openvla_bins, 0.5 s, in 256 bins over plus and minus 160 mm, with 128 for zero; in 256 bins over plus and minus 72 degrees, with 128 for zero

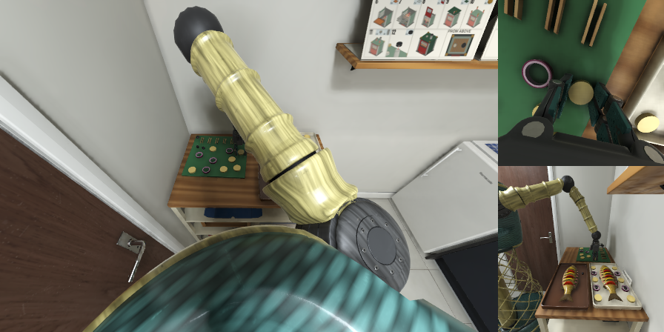R -50 -94 1059, 0 63 78, 100 1 0, 41. Base. Head -40 51. Camera 790, 0 -64 -77

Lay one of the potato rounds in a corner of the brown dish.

163 110 91 128 128 128 89 128 128 128 128 128
